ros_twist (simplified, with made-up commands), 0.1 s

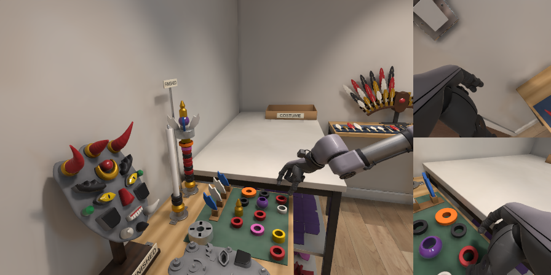R 305 -503 59, 34 24 -91, 46 -88 -6, 37, tips 15 10 124, 24 82 126, 5 43 74, -11 40 66, -27 38 59. L 592 425 282, 0 0 -100, -100 0 0, 96, tips 15 12 123, 26 -105 124, 5 -106 125, -16 -106 122, -40 -102 103. Base. Camera 307 264 500, 35 -89 -30, -94 -34 -6

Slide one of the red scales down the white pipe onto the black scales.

right_twist: {linear: {x: 0.009, y: 0.004, z: -0.056}, angular: {x: 0.00, y: -0.01, z: -0.06}}
right_gripper: {position: 0.037}
right_thumb: {thumb_x: 0.000, thumb_y: 0.000, thumb_z: 0.000}
right_index: {index_x: 0.000, index_y: 0.000, index_z: 0.000}
right_middle: {middle_x: 0.000, middle_y: 0.000, middle_z: 0.000}
right_ring: {ring_x: 0.000, ring_y: 0.000, ring_z: 0.000}
right_little: {little_x: 0.000, little_y: 0.000, little_z: 0.000}
left_twist: {linear: {x: 0.000, y: 0.000, z: 0.000}, angular: {x: 0.00, y: 0.00, z: 0.00}}
left_gripper: {position: 0.096}
left_thumb: {thumb_x: 0.000, thumb_y: 0.000, thumb_z: 0.000}
left_index: {index_x: 0.000, index_y: 0.000, index_z: 0.000}
left_middle: {middle_x: 0.000, middle_y: 0.000, middle_z: 0.000}
left_ring: {ring_x: 0.000, ring_y: 0.000, ring_z: 0.000}
left_little: {little_x: 0.000, little_y: 0.000, little_z: 0.000}
cmd_vel: {linear: {x: 0.000, y: 0.000}, angular: {z: 0.00}}
